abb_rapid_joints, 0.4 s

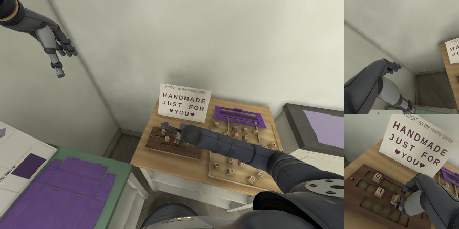R joints 26 36 -57 119 11 -88 91, 456 -119 60, 1 25 -97, 90 -43 -10, 5, tips 15 32 124, 16 59 126, 7 45 63, -10 43 56, -22 42 51. L joints 99 46 -62 106 73 -101 53, 537 203 474, 0 0 -100, -100 0 0, 96, tips 15 12 123, 21 -106 124, 4 -106 125, -13 -107 122, -28 -104 102. Torso joints 818. Base. Camera 125 -16 665, 63 -13 -77, -21 -98 0
T_ROB_R: MoveAbsJ [26.2,35.5,-56.6,118.9,10.8,-87.8,91.1], vmax, fine, tool0;
T_ROB_R: g_MoveTo 5.4;
T_ROB_R: Set_thumb [15.3,31.9,124.2];
T_ROB_R: Set_index [15.9,59.3,125.7];
T_ROB_R: Set_middle [6.8,45.4,62.7];
T_ROB_R: Set_ring [-9.9,42.8,55.9];
T_ROB_R: Set_little [-21.9,41.9,50.7];
T_ROB_L: MoveAbsJ [99.2,46.1,-62.4,105.6,73.3,-101.3,53.3], vmax, fine, tool0;
T_ROB_L: g_MoveTo 96.0;
T_ROB_L: Set_thumb [15.1,12.0,123.1];
T_ROB_L: Set_index [21.1,-105.7,124.2];
T_ROB_L: Set_middle [4.0,-106.2,125.3];
T_ROB_L: Set_ring [-12.5,-106.9,121.5];
T_ROB_L: Set_little [-28.1,-104.4,102.2];
Set_torso [818.4];
Set_base [0.0,0.0,0.0];

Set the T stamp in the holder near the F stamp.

T_ROB_R: MoveAbsJ [26.5,36.2,-57.6,118.3,10.8,-87.0,92.3], vmax, fine, tool0;
T_ROB_R: g_MoveTo 0.0;
T_ROB_R: Set_thumb [18.3,48.9,118.2];
T_ROB_R: Set_index [18.5,43.0,119.6];
T_ROB_R: Set_middle [6.8,44.6,63.2];
T_ROB_R: Set_ring [-10.0,43.0,55.8];
T_ROB_R: Set_little [-21.4,41.5,51.0];
T_ROB_L: MoveAbsJ [99.3,46.1,-62.4,105.5,73.4,-101.3,53.2], vmax, fine, tool0;
Set_base [0.1,0.0,0.0];
